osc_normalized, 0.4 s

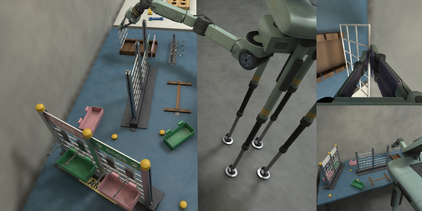R 997 -325 194, 71 1 -71, 71 1 71, 4. Base. Camera 598 973 931, 8 -66 -75, -99 -12 0

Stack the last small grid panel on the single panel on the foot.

[-0.132, 0.271, 0.471, 0.000, 0.000, 0.000, 1.00, 0.000, 0.000, 0.000]
